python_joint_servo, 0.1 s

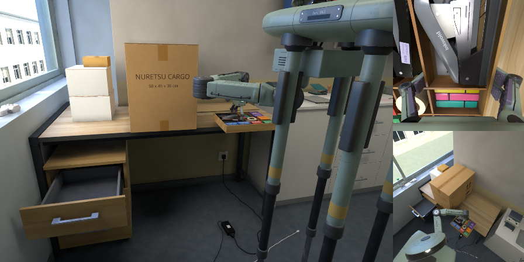R joints -46 91 88 116 -90 -91 33, 668 -90 785, 3 -1 -100, 98 -21 3, 108. Torso joints 597. Base. Camera -473 753 1194, 84 -42 -33, -44 -90 2
arm.servo_j([-0.810, 1.580, 1.534, 2.019, -1.568, -1.581, 0.572])
arm.gripper.move(0.108)
torso.move(0.597)
base.move(0.000, 0.000, 0.000)

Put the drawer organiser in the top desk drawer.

arm.servo_j([-0.910, 1.574, 1.530, 2.105, -1.595, -1.600, 0.584])
arm.gripper.move(0.080)
torso.move(0.601)
